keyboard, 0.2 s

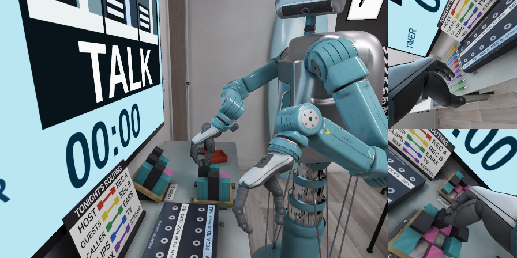R 28 353 813, 2 100 -4, -99 2 11, 4, tips 15 36 124, 21 55 125, 4 55 125. L 135 316 432, 10 94 -33, 96 0 28, 58, tips 15 -10 124, 21 -83 125, 4 -84 125. Base. Camera 482, 0 27 96, 100 1 0

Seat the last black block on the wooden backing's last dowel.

R> d1 f11 w1 thumb 0 1 0 index 0 1 0
